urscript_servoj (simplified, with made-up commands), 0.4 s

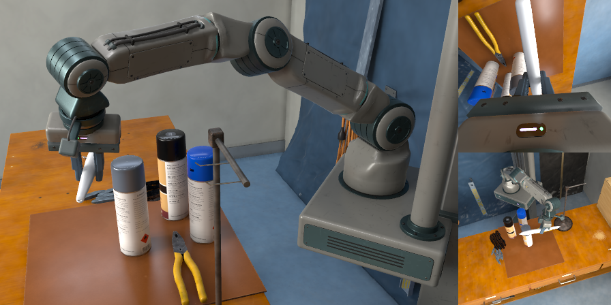R joints -50 52 29 42 -40 95 -56, 453 530 1149, 25 -21 -94, 82 56 9, 23. Torso joints 575. Camera -126 1104 1575, 42 -79 -45, -89 -46 0
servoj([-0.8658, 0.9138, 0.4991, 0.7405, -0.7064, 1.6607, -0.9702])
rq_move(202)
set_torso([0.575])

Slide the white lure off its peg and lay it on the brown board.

servoj([-0.8292, 1.0447, 0.4470, 0.7578, -0.7821, 1.5405, -1.1075])
rq_move(215)
